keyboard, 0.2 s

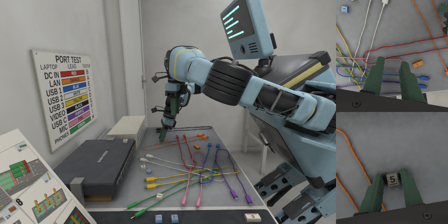R -45 383 934, -34 94 -5, -13 1 99, 27. L 25 193 757, -4 100 1, 37 1 93, 25. Base. Camera 398, -1 25 97, 100 3 0

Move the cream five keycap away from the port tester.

R> x15
